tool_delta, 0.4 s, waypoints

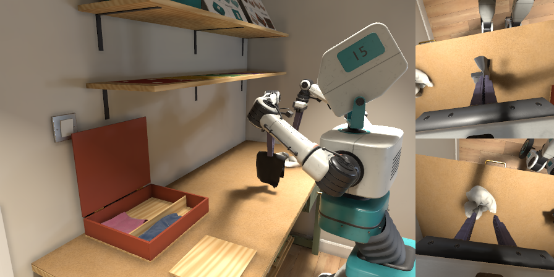R 499 375 1673, -15 98 9, -50 0 -87, 50. L 286 407 1316, 4 100 6, -50 7 -86, 3. Base. Camera 596, 0 25 97, 100 1 0

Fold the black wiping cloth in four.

R500500500 L499517522502501500501 B500500500
